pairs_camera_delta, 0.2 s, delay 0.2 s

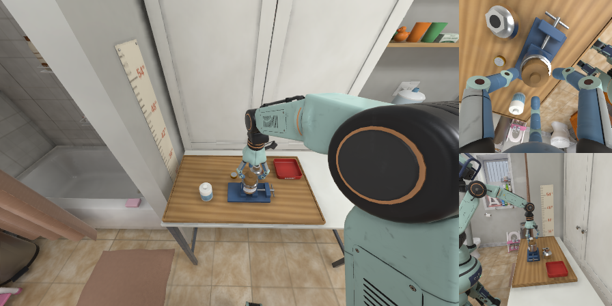R 92 81 642, 0 72 69, -5 69 -72, 63, tips 0 -40 146, 34 20 146, -34 20 146. Base. Camera 1533, 0 -73 -69

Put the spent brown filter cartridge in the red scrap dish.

position x=+0 y=+21 z=+20 grip=-13 thumb thumb_x=+0 thumb_y=+7 thumb_z=+0 index index_x=-6 index_y=-4 index_z=+0 middle middle_x=+6 middle_y=-3 middle_z=+0
